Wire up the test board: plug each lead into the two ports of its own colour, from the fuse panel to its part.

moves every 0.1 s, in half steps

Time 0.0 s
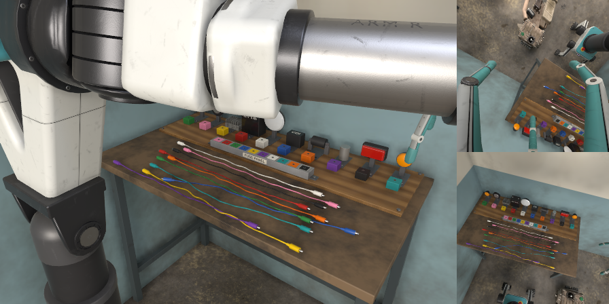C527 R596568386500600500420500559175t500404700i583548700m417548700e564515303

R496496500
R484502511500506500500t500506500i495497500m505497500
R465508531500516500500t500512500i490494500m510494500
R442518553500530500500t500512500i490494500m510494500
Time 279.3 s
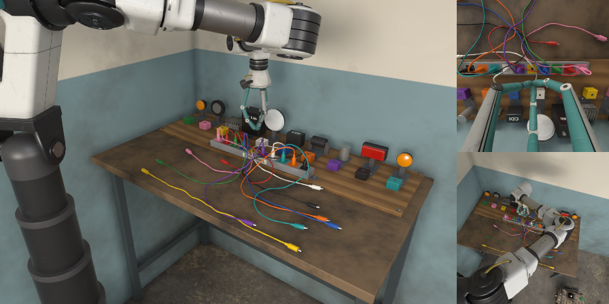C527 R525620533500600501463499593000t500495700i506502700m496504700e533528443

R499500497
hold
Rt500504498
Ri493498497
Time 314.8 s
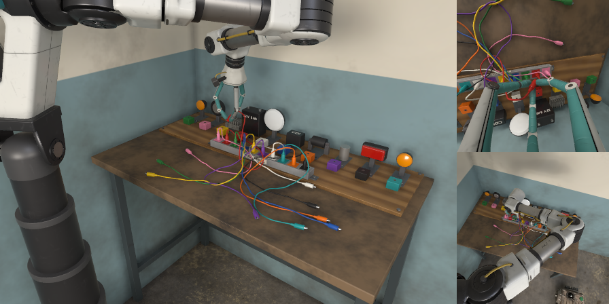C527 R502612538494597525471474592008t500490698i511507699m492504698e537519436

R513470551507458473500e490494537
R511476550506458470500e490492539
R514480549506458470500e489498535
R513484547506458470500
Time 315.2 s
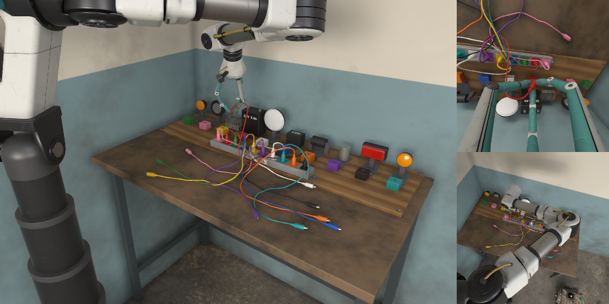C527 R505608547502596528448477582008t500491698i511507699m492504698e535518442

R513488545507458473500
R511492544507458473500
R510496542508458471500
R509500539508458471500
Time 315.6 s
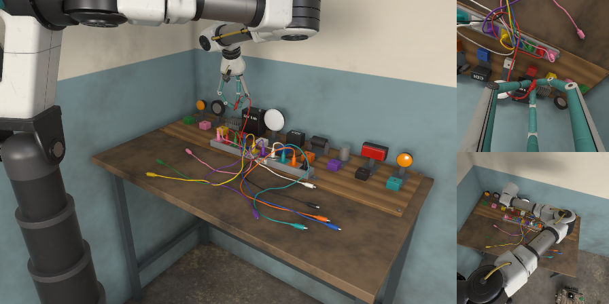C527 R508607553508594532430483569008t500491698i511507699m492504698e534519447

R508502536506456470500
R508506532506458470500
R507508529507458473500
R506512527507458473500
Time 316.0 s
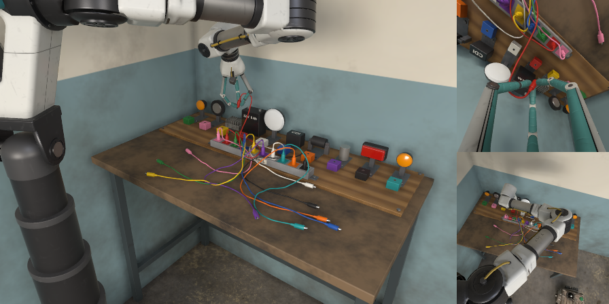C527 R510608560516591539412494548008t500491698i511507699m492504698e532520449

R506514522507458473500i477485489m521491491
R505516519508458471500
R504518517508458471500
R503520514508458471500
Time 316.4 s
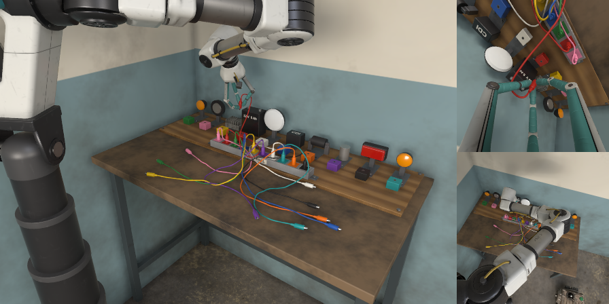C527 R512611565519586547404507526008t500491698i512507699m493504698e532522450

R502524512507458473500
R501530507505460474500e500510496
R501536507505466478500e498512499
R500542504
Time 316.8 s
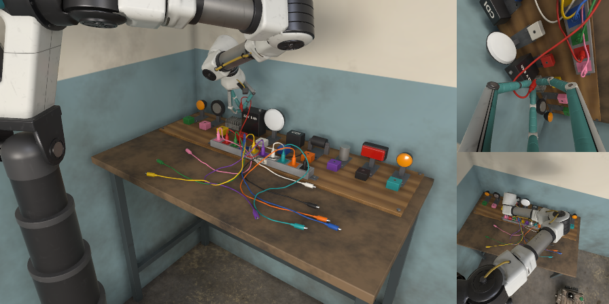C527 R512615567520582554402520505008t500491698i512507699m493504698e532524449

R499546502503488493500
R498536499t500514495i475486488m520489491
R498520499501498498500
hold
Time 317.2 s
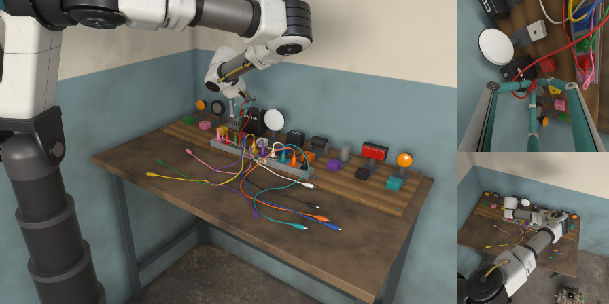C527 R513621568520581556403523501008t500491698i512507699m493504698e531526450

hold
hold
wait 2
R499514493492500503500
R501534492483500504500t500513495i477486489m519491491
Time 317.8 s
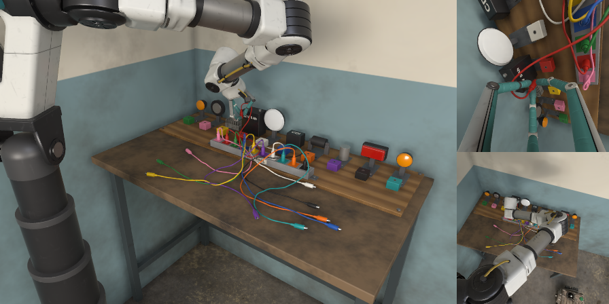C527 R512622567520581555403523500008t500491698i512507699m492504698e531527450

R502548490476500505500
R502552494473500506500t500512496i477487490m518491492
R499546497
R498538499488502503500i479489490
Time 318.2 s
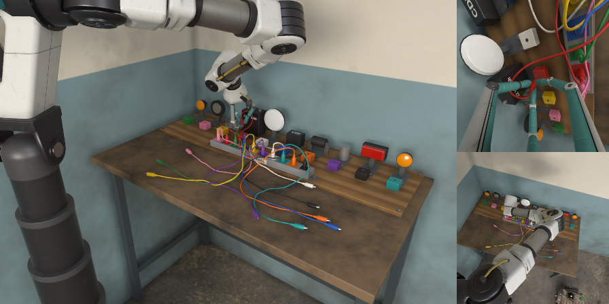C527 R513630566517588545402520498007t500491698i511507699m493504698e528527455

R495528502
R498518506
R494512508i480489491m517491493
R497510507
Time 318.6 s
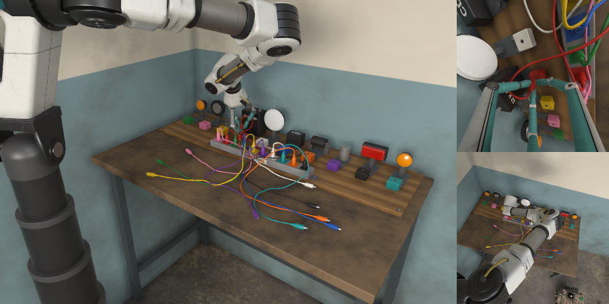C527 R513635567517589542402519498007t500491698i511507699m493504698e526529458

R495508502
R494506498
R500504496
R503506497i479488490m518490492
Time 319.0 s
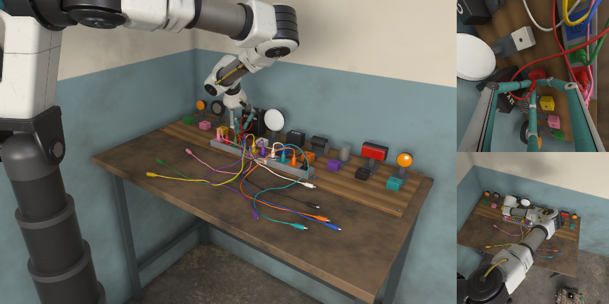C527 R513636567517589542402520498007t500491698i510507699m493504698e526530458

R502506501t500515495i476487489m521489490
R497506503t500517494i474485488m523487489
R494508499t500518493i473484487m525487488
R494510493
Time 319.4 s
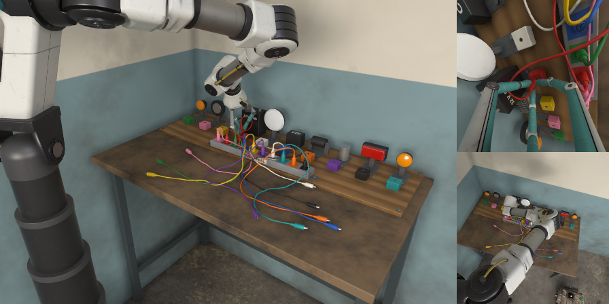C527 R513636567517589542402520498007t500491698i510507698m492503698e525530459

R499510493
R504510495
R503510497
R500512500
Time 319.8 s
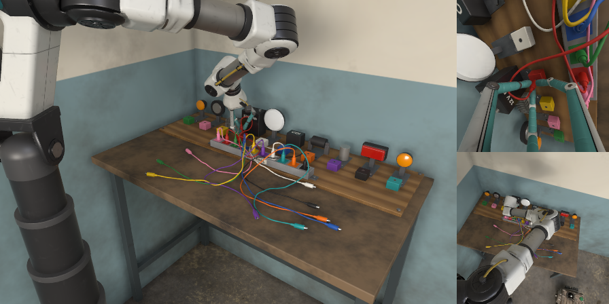C527 R513636567517589543402520498007t500491697i510507698m492503698e526530458

hold
R499514497
hold
hold
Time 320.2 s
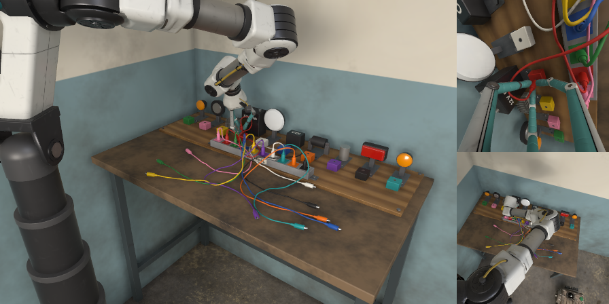C527 R513636567517589543402520498007t500491697i510507698m492503698e525530459

R502510501i473483486m526487487
R503508503t500518493i473482486m527487487
R499506502
R496508500
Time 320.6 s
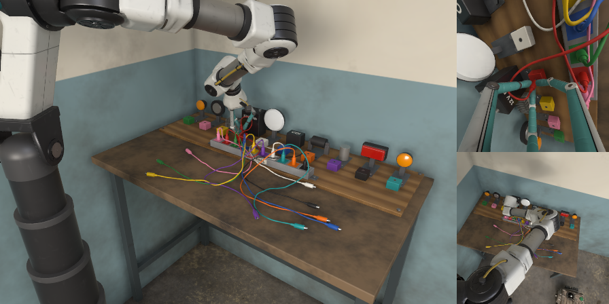C527 R513636567517589543402519498006t500491697i510507698m492503698e525530459

R493508495e499498502
R495510491
R501510492
R507510494
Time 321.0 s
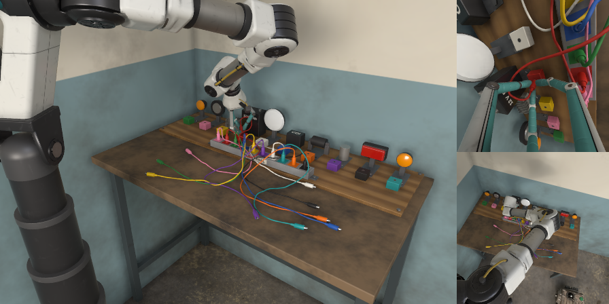C527 R512637567517589543402520498006t500491697i510507698m492503698e525530459

R505510498
R502510501
hold
R498510499
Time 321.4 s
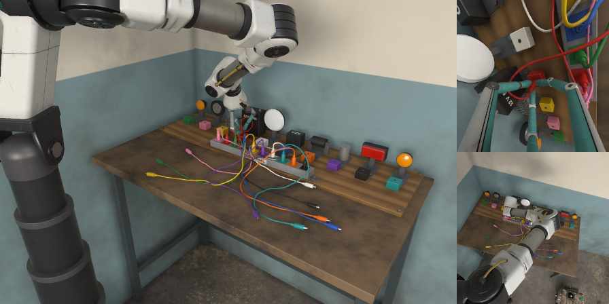C527 R513637567517589543402519498006t500491697i510507698m492503698e525530459

Rm528488486
hold
hold
R501508503493500501500t500517494i475483488m525490488
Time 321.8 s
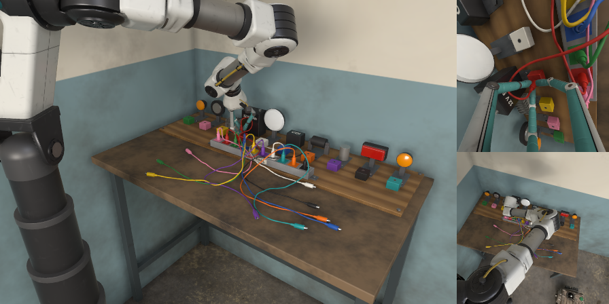C527 R513637567517589543402519498006t500491697i510507698m493503698e525530459

R502504505485500504500t500515495i477484489m524491490
R505502509480500507500t500514495i479484489m522491490
R505500509477500508500t500514496i479485490m522492491
R502504505t500513495i480485490m521492491
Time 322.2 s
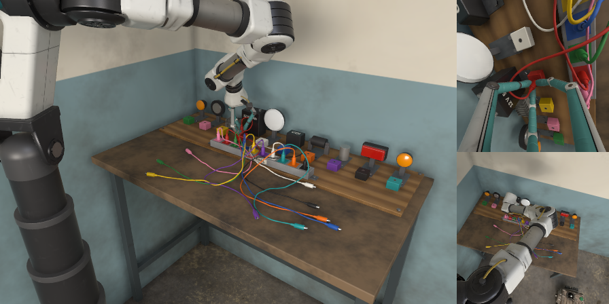C527 R513637568514593535401516496007t500491698i510507698m493503698e523528463

R499510502t500513496i480485491m520492492
R498512499496500500500i480486491
R499510497
Rm519493492
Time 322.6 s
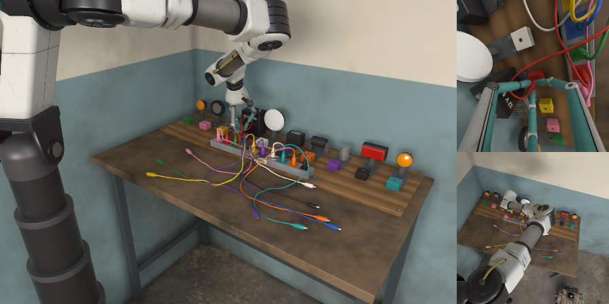C527 R513637568513594531401515496007t500490698i511506698m493503698e522527465

Ri481487492
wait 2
R497504497t500506498i490493497m510496497
R495498496t500499500i499500500m500500501
R496496494i501500500m499501500
R498494495497500501500t500499500i501501500
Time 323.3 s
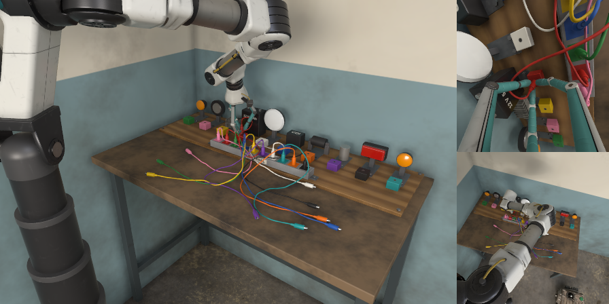C527 R513637568513594531401515496010t500489698i511507698m491504699e522527465

R500488496487500505500i501500500m500501499
R501480498476500509500m501500500
R500474504468500513500m501500500
R499470506463500515500
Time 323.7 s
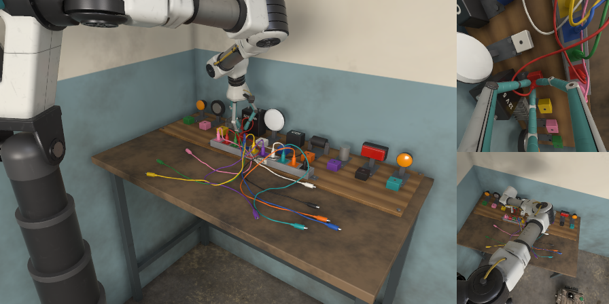C527 R513636567509597522401511495012t500488698i512507698m490505698e520525469

R499468508462500516500
R497468507462500516500
R496474505473500512500i499500500e443496562
Rt500501500i498499500
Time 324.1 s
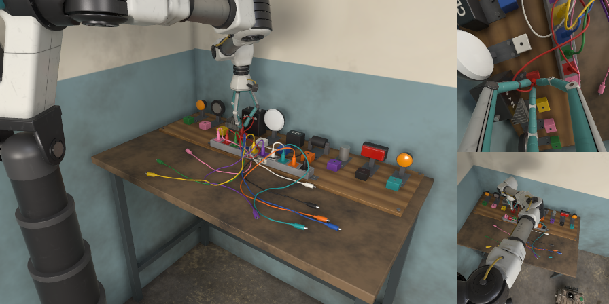C527 R513632567501600502400501493011t500488698i512507698m491504698e511524479

Rt500499500m498501500
Ri499500500
hold
Rt500499501i501501501m498501501
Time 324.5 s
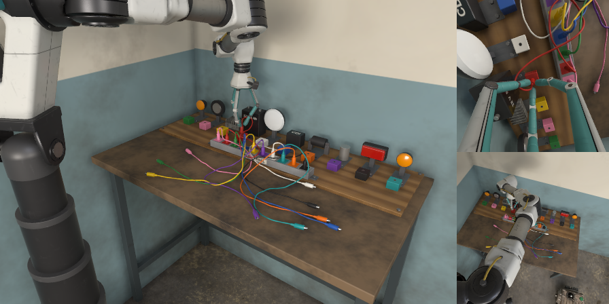C527 R513631567500600500400500493012t500487698i510507698m489505698e510523481

Rt500498501i502501501m498502501
R499496502
R500496504t500502500i499499500m502500500
Rt500504500i496497500m503498500
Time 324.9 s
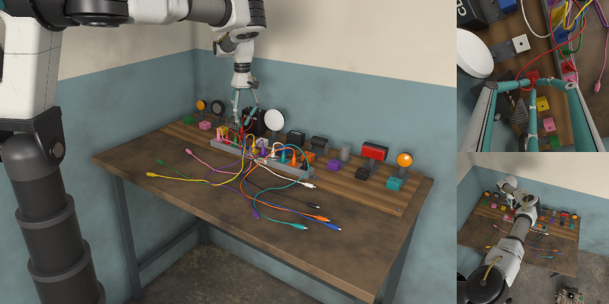C527 R513631568500600500400500493013t500487699i511507699m489507699e509523482

Rt500504500m503498500
Rt500504500i496498500m503498500
Rt500504500i496498500m503498500
Rt500504500i496498500m503498500
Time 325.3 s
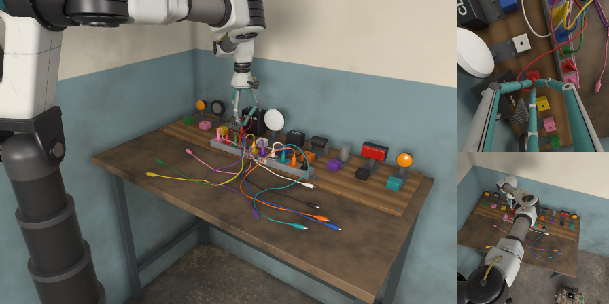C527 R513631568500600500400500493005t500492699i507505700m492504699e509523482

Rt500499500i500499500m503498500
Rt500502499i497498498m502499499
Rt500507497i491494496m508496497
Rt500510497i489493496m510495496
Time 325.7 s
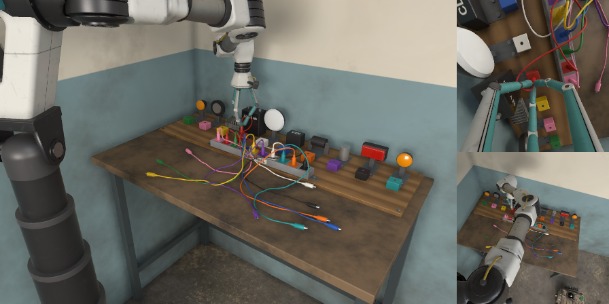C527 R513631568500600500400500493002t500493699i506504699m494504699e509523482

hold
hold
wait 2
R496498494t500507498i491494496m508496497
R497498492t500506498m507496497
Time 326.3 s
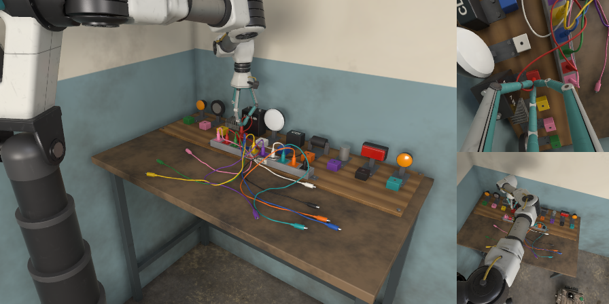C527 R513631568500600500400500493002t500493699i506504700m494504699e509523482

R497500492i492495497
R497504492m506496498
R496508494t500505498i493495497m506497498
R496512494t500506498i492495497
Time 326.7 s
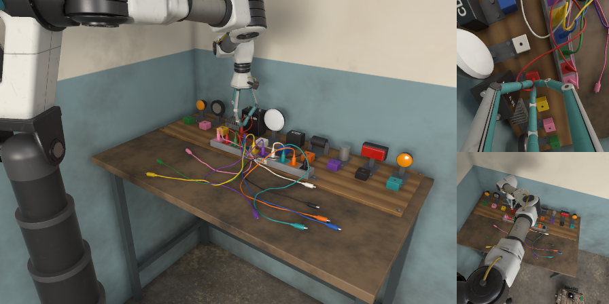C527 R513631568500600500400500493002t500493699i506504700m494504699e510523481

R498516495m507496497
R498520495t500507498i491494496m508495497
R498524495
R496526494
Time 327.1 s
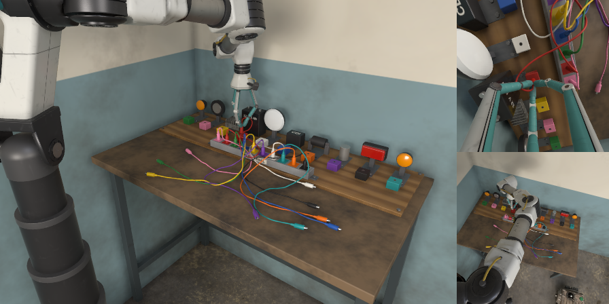C527 R513632567500600500400500493001t500493699i506504699m494503699e509524482

R497530492
R497532492m508496497
hold
hold
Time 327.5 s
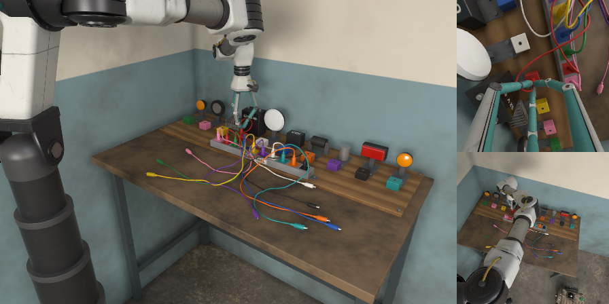C527 R513633568500600501400500494002t500493699i506504698m493503698e508525482

hold
R499514493
R498506495
R498500495
